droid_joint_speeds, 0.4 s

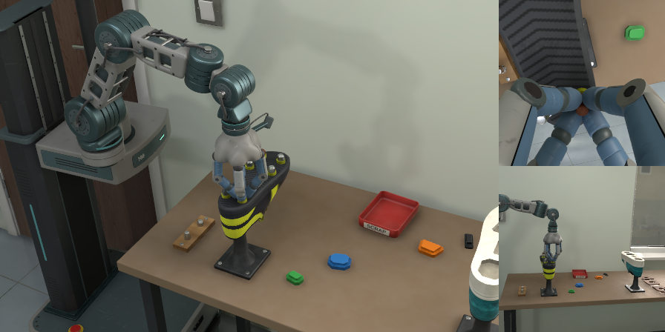R joints 56 -47 24 84 1 72 56, 570 -207 228, 1 -1 -100, 41 -91 1, 7, tips 0 -13 156, 14 0 157, 0 13 157, -12 0 156. Torso joints 563. Base. Camera 1162 -1353 1157, -37 74 -56, 91 41 -5

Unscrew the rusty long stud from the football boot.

[0.17, -0.19, 0.07, -0.13, -0.04, 0.05, -2.18, 1.00, 0.000, 0.000, 0.000, 0.000, 0.000, 0.000, 0.000, 0.000, 0.000, 0.000, 0.000, 0.000, -0.004, 0.000, 0.000, 0.000]
